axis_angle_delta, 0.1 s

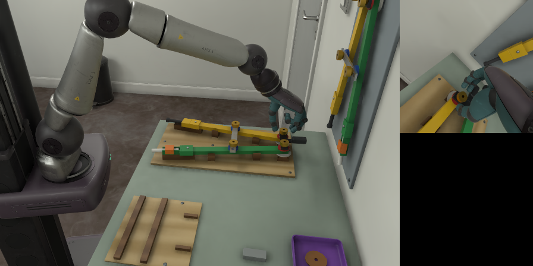R 666 15 72, -2 -1 -100, 100 -7 -2, 34, tips 15 22 124, 24 72 126, 6 71 125, -10 41 65, -22 39 59. Base. Camera 334 -785 593, 9 83 -54, 99 -12 -1

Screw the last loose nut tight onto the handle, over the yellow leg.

position: 0.1 -0.3 0.2; rotation: 0.02 -0.02 1.00 27.0; gripper: 3.4; thumb: 0.0 0.0 0.0; index: 0.0 0.0 0.0; ring: 0.0 0.0 0.1; little: 0.0 0.0 0.0
base: 0.0 0.0 0.0
